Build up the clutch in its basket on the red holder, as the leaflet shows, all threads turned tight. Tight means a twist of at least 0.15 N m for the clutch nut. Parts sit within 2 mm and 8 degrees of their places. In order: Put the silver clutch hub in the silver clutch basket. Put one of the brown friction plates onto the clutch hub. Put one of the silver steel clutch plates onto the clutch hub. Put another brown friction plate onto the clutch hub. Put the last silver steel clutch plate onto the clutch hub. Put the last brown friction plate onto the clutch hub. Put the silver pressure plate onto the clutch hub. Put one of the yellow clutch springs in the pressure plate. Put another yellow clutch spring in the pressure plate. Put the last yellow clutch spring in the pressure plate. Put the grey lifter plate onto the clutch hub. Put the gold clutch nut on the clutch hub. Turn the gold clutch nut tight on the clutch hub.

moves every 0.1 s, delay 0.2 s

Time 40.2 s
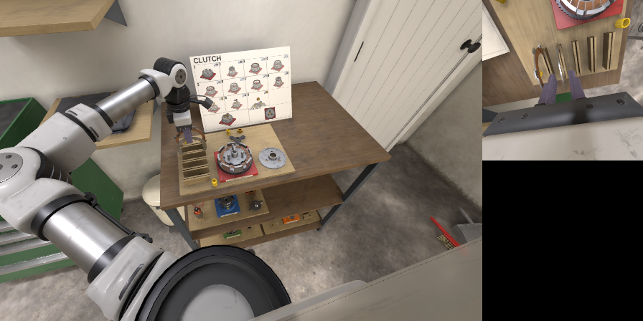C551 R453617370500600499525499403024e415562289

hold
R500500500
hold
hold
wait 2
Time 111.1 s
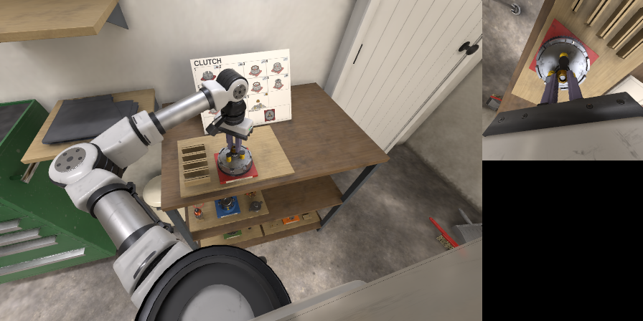C551 R492621361499600500413499549018e424575305

R500500500500500500510
hold
hold
hold
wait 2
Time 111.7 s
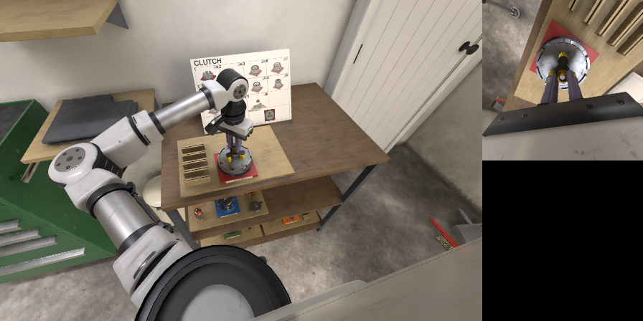C551 R492620361499600500414499551018e424575305

R500500500500496500500
R500500500500476500500
R500500500500453500500
R500500500500441500500
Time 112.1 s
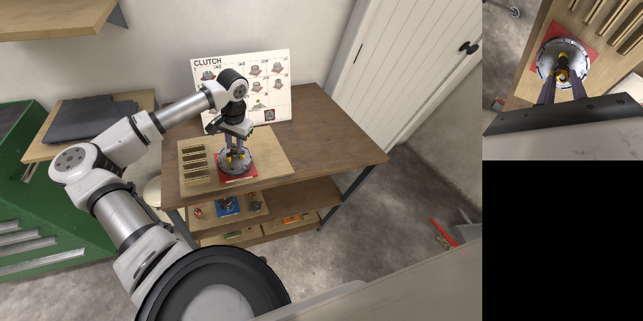C551 R492620361499600500413499550028e424575305

R500500500500439500500
R499500500501439500500e500500500
R499500500501439500500
R500500500500439500500
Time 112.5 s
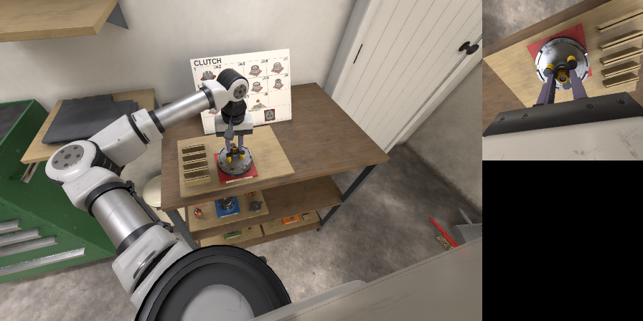C551 R492621361499600500403499477028e424573305

R500501500500439500500
R500500500500440500500
R500500500501440500500
R500500500501439500500
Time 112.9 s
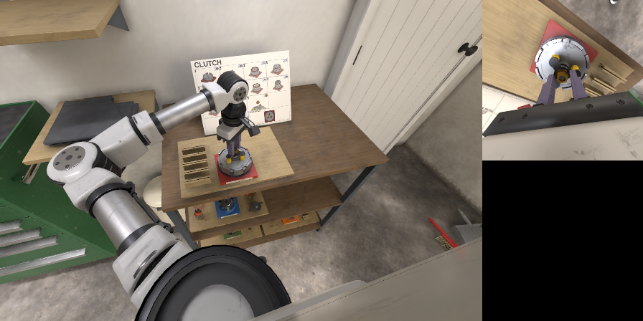C551 R492622361499600500455499411028e424574305

R500500500501439500500
R500500500500439500500
R500499500500439500500
R500499500501439500500
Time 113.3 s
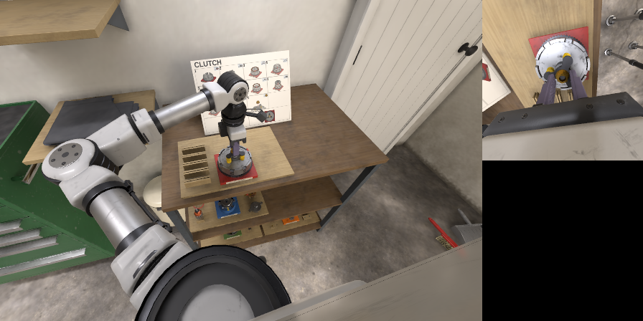C551 R492622361499600500539501408028e424572304

R500500500501439500500
R500500500501439500500
R500500500500439500500
R500500500501439500500
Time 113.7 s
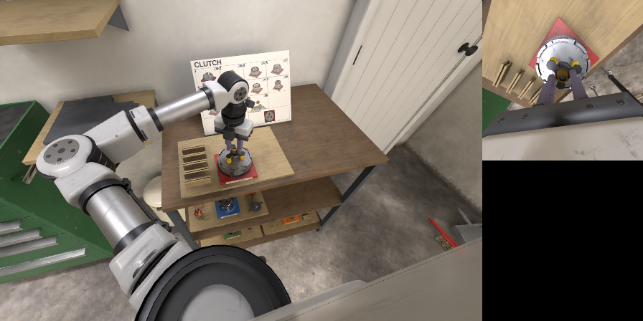C551 R492622361499600500596501471028e424569304

R500500500501439500500
R500500500501439500500e501495499
R500500500500440499500
R500500500500440499500
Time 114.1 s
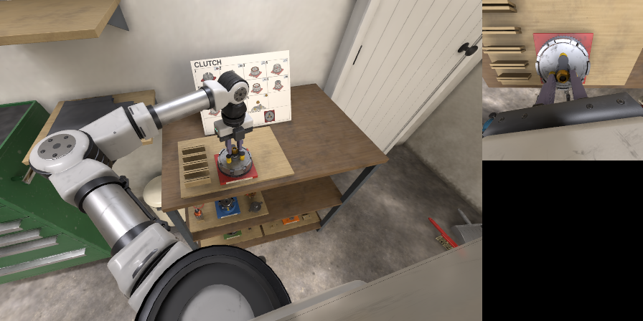C551 R492622361499600500589501545028e424565304

R500499500500443500472
R500500500500463501500
R500500501500485500500
hold
